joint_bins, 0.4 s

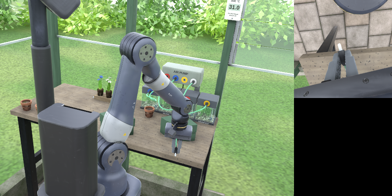R joints 35 21 111 2 46 133, 340 -188 51, 4 0 -100, -19 98 -1, 12. Torso joints 417. Base. Camera -680 -376 746, 87 29 -41, 35 -94 7

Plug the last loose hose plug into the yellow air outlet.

118 136 92 79 183 98 1 128 128 128 128
